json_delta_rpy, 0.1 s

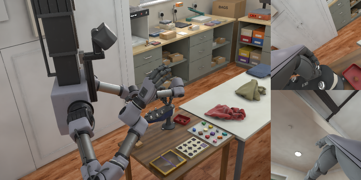R 429 -271 720, 91 40 9, 0 -23 97, 96, tips 15 -12 123, 26 105 124, 5 106 125, -16 106 122, -40 102 103. L 611 395 191, 0 0 -100, 58 -81 0, 14, tips 15 -30 125, 22 -60 125, 5 -58 126, -11 -40 66, -27 -37 59. Base. Camera 178 -1334 1232, 10 88 -46, 99 -15 -7

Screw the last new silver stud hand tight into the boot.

{"left": {"grip": 0.00, "thumb": {"thumb_x": 1.0, "thumb_y": -8.9, "thumb_z": -3.1}, "index": {"index_x": -0.2, "index_y": 4.1, "index_z": -0.9}, "middle": {"middle_x": 0.0, "middle_y": 4.1, "middle_z": -2.2}, "ring": {"ring_x": 0.1, "ring_y": -0.1, "ring_z": -2.0}, "little": {"little_x": 0.0, "little_y": 0.0, "little_z": -2.1}}}
